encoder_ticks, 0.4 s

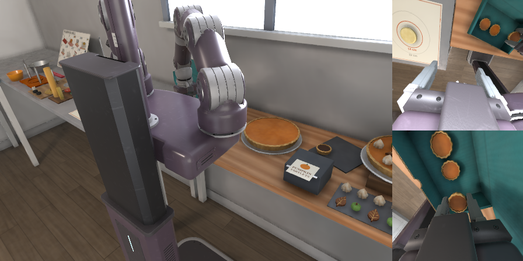R joints -56 50 25 67 -1 38 -12, 330 212 94, 1 0 -100, 93 -37 1, 43. L joints 55 0 24 113 -1 42 -54, 236 441 282, -1 0 -100, 0 -100 0, 94. Torso joints 832. Base. Camera -446 -583 675, 61 59 -53, 66 -75 -9
1409,2613,2329,2807,2042,2485,1912,43,2672,2049,2325,3338,2042,2527,1429,94,832,0,0,2048

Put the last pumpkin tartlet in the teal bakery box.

1409,2695,2331,2756,2042,2453,1913,42,2672,2050,2325,3337,2042,2527,1428,94,832,0,0,2048
